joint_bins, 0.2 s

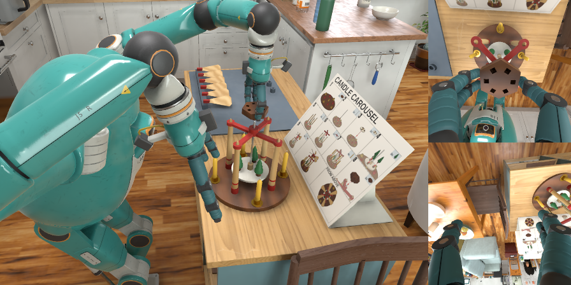R joints 97 127 -39 124 121 -93 -57, 334 -387 339, 34 0 -94, 0 100 0, 126, tips 0 -75 146, 12 74 147, -12 74 147. L joints 131 33 -74 75 -69 99 -14, 476 -44 276, 0 -1 -100, 4 -100 1, 60, tips 0 39 145, 12 -38 147, -12 -38 147. Torso joints 428. Base. Camera 304 -802 728, 7 80 -60, 100 -8 1

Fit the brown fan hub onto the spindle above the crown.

128 128 128 128 128 128 128 255 128 128 128 128 128 128 128 128 128 126 129 128 130 128 126 129 91 128 128 128 128 128 128 128 128 128 128 128 128 128
